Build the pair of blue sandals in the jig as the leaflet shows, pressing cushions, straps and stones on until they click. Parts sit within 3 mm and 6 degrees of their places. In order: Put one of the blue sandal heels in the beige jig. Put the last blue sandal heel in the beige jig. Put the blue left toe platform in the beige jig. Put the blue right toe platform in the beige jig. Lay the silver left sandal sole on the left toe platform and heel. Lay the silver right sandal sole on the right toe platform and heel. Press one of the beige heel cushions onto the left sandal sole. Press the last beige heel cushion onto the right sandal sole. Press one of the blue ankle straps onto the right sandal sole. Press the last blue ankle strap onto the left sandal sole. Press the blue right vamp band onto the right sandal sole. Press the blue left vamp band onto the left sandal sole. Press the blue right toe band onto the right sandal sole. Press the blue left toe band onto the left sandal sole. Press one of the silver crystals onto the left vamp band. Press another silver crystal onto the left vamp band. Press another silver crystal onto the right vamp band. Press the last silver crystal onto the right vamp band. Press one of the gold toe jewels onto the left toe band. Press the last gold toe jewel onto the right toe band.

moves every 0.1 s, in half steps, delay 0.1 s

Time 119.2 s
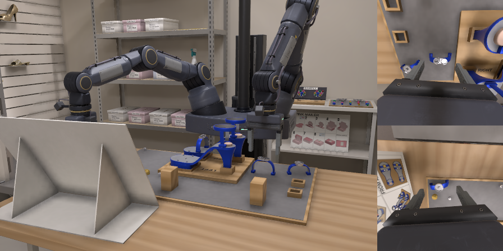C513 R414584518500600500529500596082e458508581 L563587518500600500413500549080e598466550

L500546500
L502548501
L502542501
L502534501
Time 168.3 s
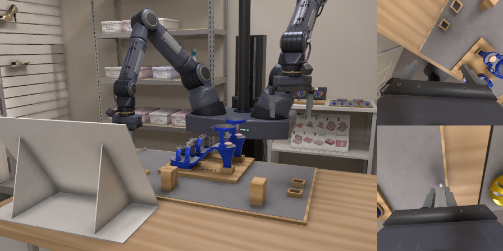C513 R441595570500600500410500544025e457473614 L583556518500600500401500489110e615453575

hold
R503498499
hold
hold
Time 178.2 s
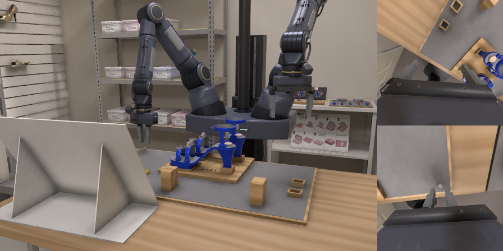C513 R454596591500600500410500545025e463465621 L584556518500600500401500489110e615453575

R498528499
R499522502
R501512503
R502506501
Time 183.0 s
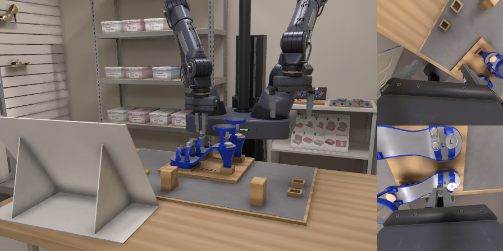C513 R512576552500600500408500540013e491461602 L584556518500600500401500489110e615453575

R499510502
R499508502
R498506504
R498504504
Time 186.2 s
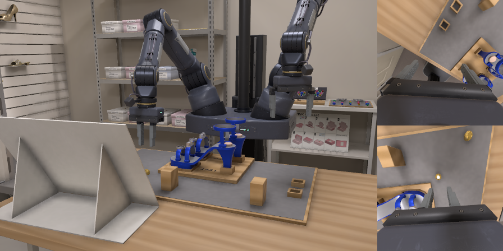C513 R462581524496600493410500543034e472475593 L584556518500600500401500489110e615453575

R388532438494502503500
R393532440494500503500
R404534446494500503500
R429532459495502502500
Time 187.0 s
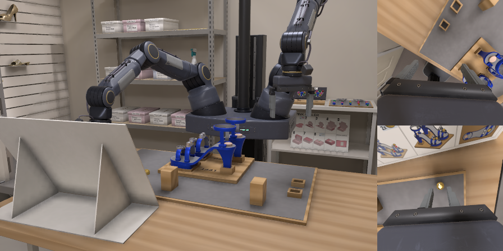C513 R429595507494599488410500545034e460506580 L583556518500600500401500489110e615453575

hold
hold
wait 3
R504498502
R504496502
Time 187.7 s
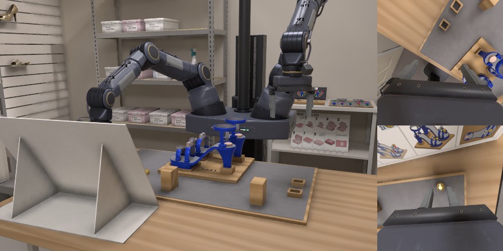C513 R429596506494599488410500545034e460506580 L584556518500600500401500489110e615453575

hold
hold
hold
R499506502
R497514501497500501500
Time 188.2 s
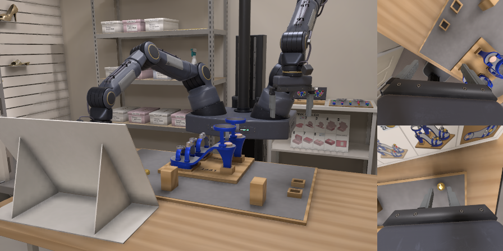C513 R429595506494599488410500545034e460506580 L584556518500600500401500489110e615453575

R497526501
R497530501
R499526502
R499514502
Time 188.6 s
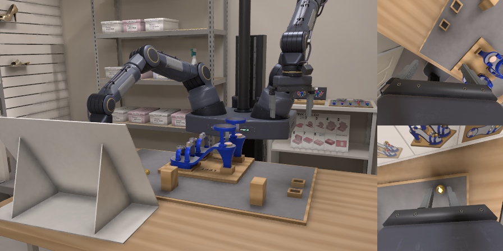C513 R428601506494599487410500544034e460509579 L584556518500600500401500489110e615453575

hold
hold
R501498503500500500480
hold
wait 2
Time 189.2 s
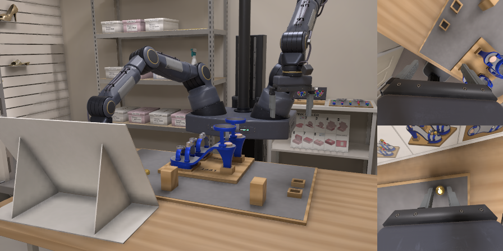C513 R428602506494599487410500545034e459510579 L584556518500600500401500489110e615453575

hold
hold
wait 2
R502490501
R504482502
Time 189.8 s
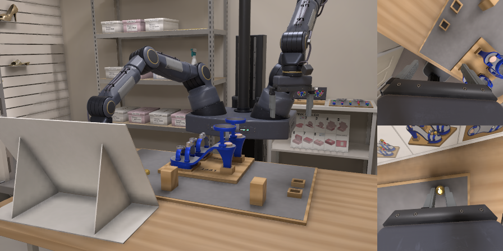C513 R428602506494599487410500545023e459510579 L584556518500600500401500489110e615453575

R514468507500506500500
R533458515500512500500
R560450524500520500500
R584450534503528499500
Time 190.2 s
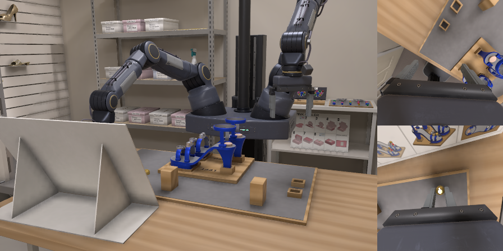C513 R431597507493599487412500548023e461504581 L583556518500600500401500489110e615453575

R602452542503536499500
R611458546501540498500
R615460548501542498500
R615458548503542499500
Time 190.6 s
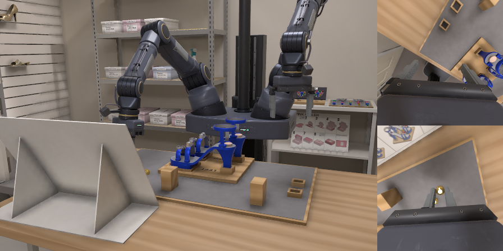C513 R452587515491599490427500569023e473484584 L584556518500600500401500489110e615453575

R617458547502542501500e572440522
R616460546500542500500
R609464545500540500500
R596472541500534500500
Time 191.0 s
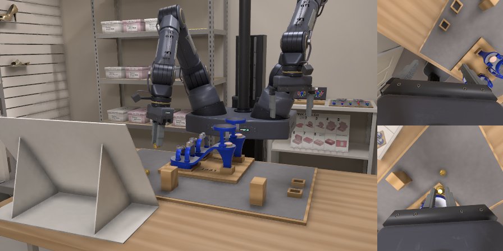C513 R477578525488599493452500588023e488470590 L584556518500600500401500489110e615453575

R574486531500528500500
R550500521500518500500
R524508510500510500500
R509510505
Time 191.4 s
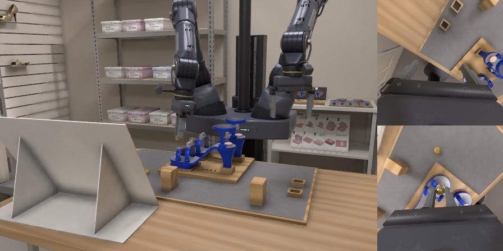C513 R493575531486599495471500596023e499465593 L584556518500600500401500489110e615453575

R501506503
R499502502
hold
hold
hold
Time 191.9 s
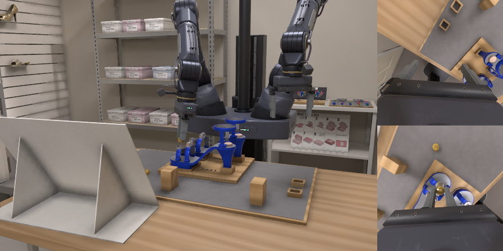C513 R494577532486599496472500596023e500466592 L584556518500600500401500489110e615453575

hold
R499498502
R497498501
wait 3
R499504502
R499508502
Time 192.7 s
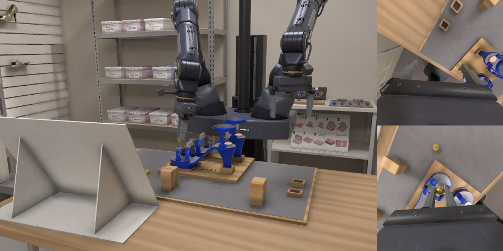C513 R494577531486599496472500596023e500466592 L584556518500600500401500489110e615453575

R499514502
R499518502
R499518502
R499516502
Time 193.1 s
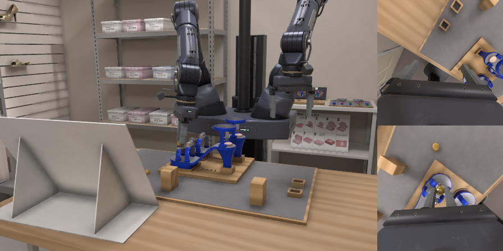C513 R494580531486599496472500596023e500467590 L584556518500600500401500489110e615453575

R499512502
R499508502
R501506503
R501506503
hold
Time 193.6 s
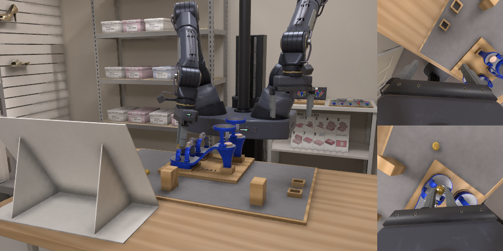C513 R493582531486599495472500596023e500468589 L584556518500600500401500489110e615453575

hold
R501504503
R501500503
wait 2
R501500503501498498515
R501500503501498498508
R501500503500500500500
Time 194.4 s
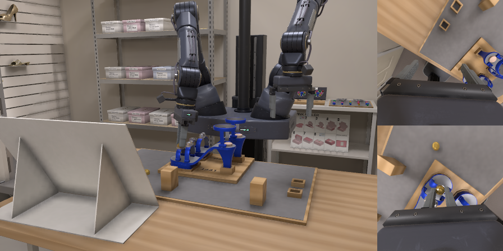C513 R493582531486599496472500596023e500468589 L584556518500600500401500489110e615453575

hold
hold
hold
R499494502
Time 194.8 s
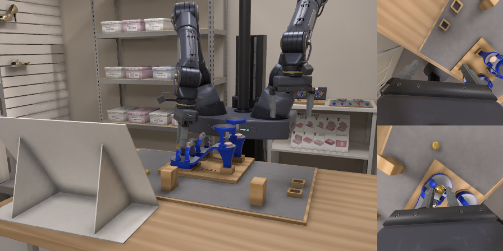C513 R494583531486599496472500596031e500468589 L584556518500600500401500489110e615453575

R499488502
R497482501
R489476499501500498500
R474480493502502496503
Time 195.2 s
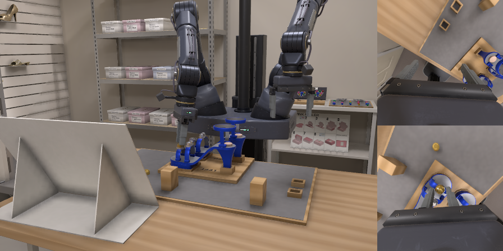C513 R493580531487599496472500596031e500467590 L584556518500600500401500489110e615453575

R455494488501502494500
R436516480502502492500
R419538474504504488500
R411550472504506488500
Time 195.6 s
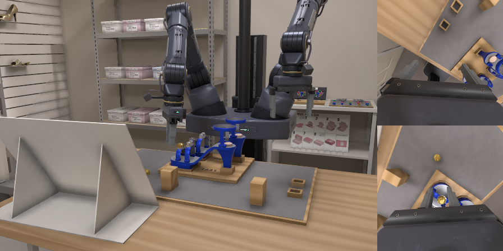C513 R482581527491600498473500596034e493469589 L584556518500600500401500489110e615453575

R419554474501504489500
R436550480500502491500
R457542487501502494500
R476528494
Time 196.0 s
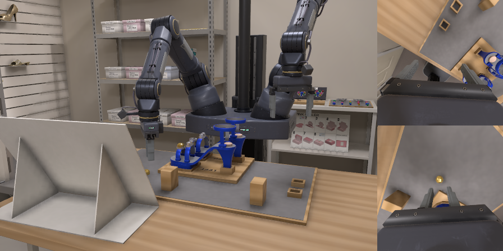C513 R467592522499600500476500597034e480482582 L584556518500600500401500489110e615453575

R489518499
R498508499
hold
hold
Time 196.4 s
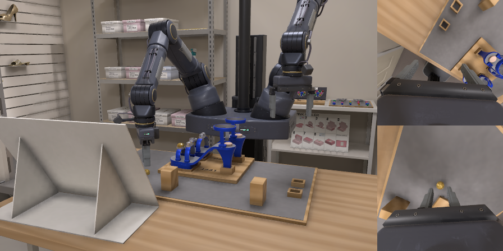C513 R464596521500600500476500597034e478486580 L584556518500600500401500489110e615453575

R501498503
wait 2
R499506502
R498514504499500497500
R498524504
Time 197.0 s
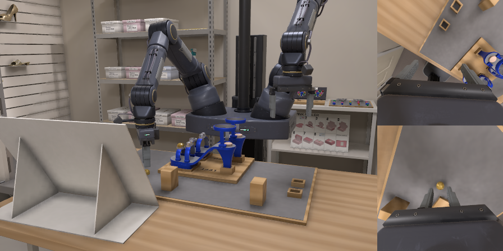C513 R464597521500600500476500597034e478486580 L584556518500600500401500489110e615453575

R497530501
R500524500
R499514502
R499504502
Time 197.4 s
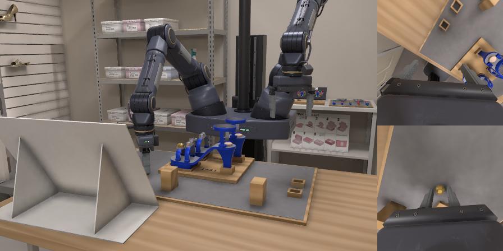C513 R464602521501600500476500597034e477490578 L584556518500600500401500489110e615453575

hold
R501498503500500500480
hold
hold
hold
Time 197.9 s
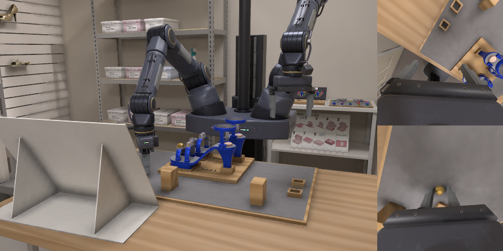C513 R464602522501600500476500597026e477490578 L584556518500600500401500489110e615453575

hold
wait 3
R500492500
R503482504
R512468511
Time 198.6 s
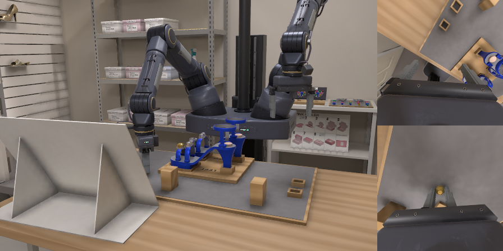C513 R464602521501600500476500597023e477490578 L584556518500600500401500489110e615453575

R526456525
R548446543
R565444558500498500500
R578446572
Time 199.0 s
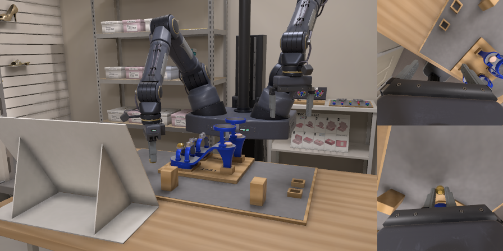C513 R471592528501600499476501597023e480481583 L584556518500600500401500489110e615453575

R584448577502496501500
R589448580
R588450582503496499500e530442563
R584456577
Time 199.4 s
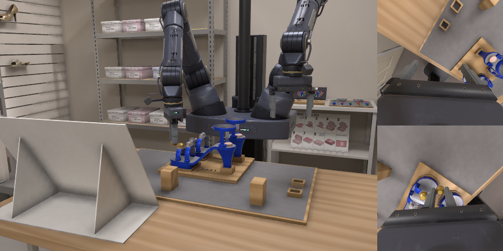C513 R489581544500600500474500597023e489466595 L584556518500600500401500489110e615453575

R573466567501498498500
R555482551
R536496534
R519506516
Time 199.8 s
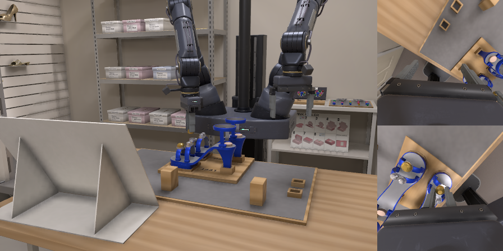C513 R503575556501600500472500596023e494457606 L584556518500600500401500489110e615453575

R506508505500498500500
R501506503
R501502503500500500500
hold
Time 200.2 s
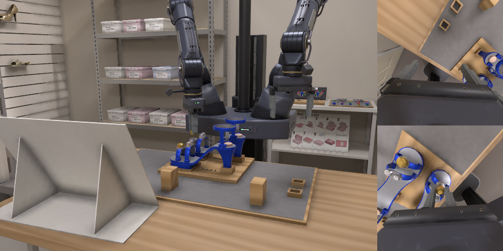C513 R505577557501600500472500596023e495457606 L584556518500600500401500489110e615453575

hold
R499502502
R499508502
R497514501
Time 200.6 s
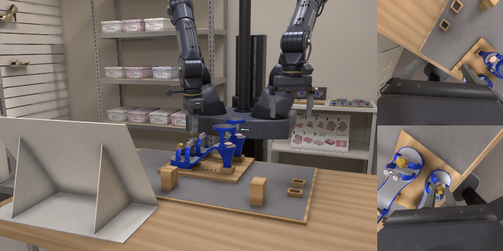C513 R505577557501600500472500596023e495457606 L584556518500600500401500489110e615453575

R497518501
R499518502
R501516503
R499512502
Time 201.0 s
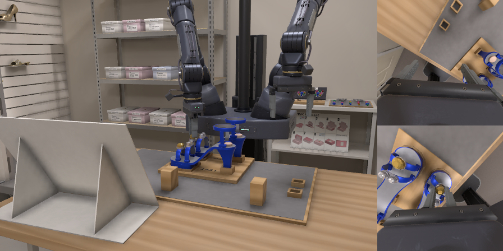C513 R505581557501600500472500596023e496459603 L584556518500600500401500489110e615453575

R499508502
R501506503
R501506503
hold
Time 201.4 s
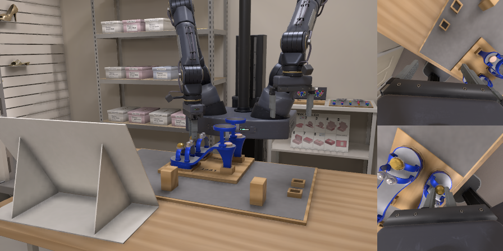C513 R505582557500600500472500596023e496460601 L584556518500600500401500489110e615453575

hold
R501502503
R501500503
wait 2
R501500503500500500515
R501500503500500500508
hold
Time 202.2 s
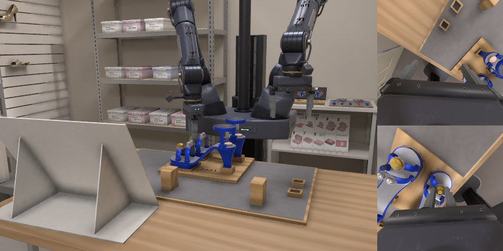C513 R505582557500600500472500596023e496460601 L584556518500600500401500489110e615453575

hold
R500494500
R500488500
R496476503498498499500
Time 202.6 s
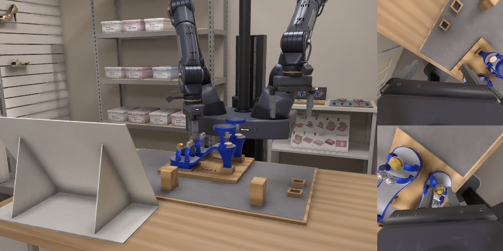C513 R505582557500600500472500596031e496460602 L584556518500600500401500489110e615453575

R489462508500494500500
R471454512500484500540
R450450519500472500540
R425450527500458500540
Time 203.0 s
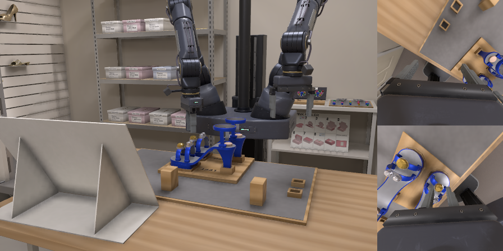C513 R502575558501600500466500594031e493457608 L584556518500600500401500489110e615453575

R404450534500446500540
R392454539500440500540
R391458541499438502540
R398460537501442503540
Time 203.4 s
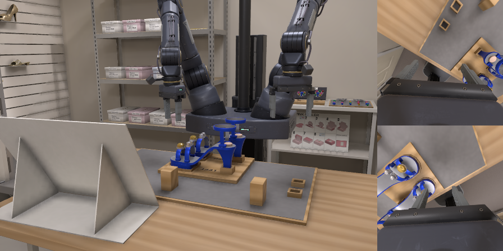C513 R483565565501600500435501576068e482454624 L584556518500600500401500489110e615453575

R409464532501448503528
R429472524502458501500
R456482515500474500500
R478490509499486502500
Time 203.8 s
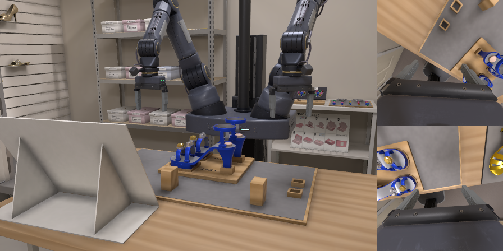C513 R464557572500600500411500546110e478454634 L584556518500600500401500489110e615453575

hold
R498498504
hold
hold
